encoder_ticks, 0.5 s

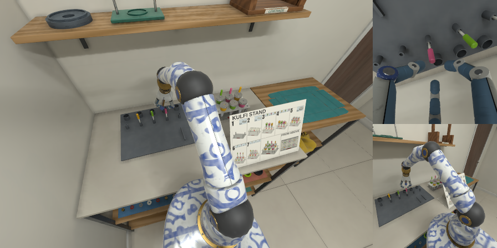R joints -9 44 0 76 1 42 -34, 686 103 149, 30 7 -95, 71 66 27, 38, tips 0 -27 146, 23 14 146, -23 14 147. Torso joints 593. Base. Head -14 50. Camera 15 133 763, 62 -15 -77, -23 -97 0
1949,2548,2050,2916,2065,2525,1663,38,0,-27,146,23,14,146,-23,14,147,593,0,0,2048,1894,2620

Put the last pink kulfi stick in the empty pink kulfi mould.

1950,2573,2053,2929,2065,2487,1662,29,0,-23,146,19,12,146,-18,11,147,593,0,0,2048,1894,2620
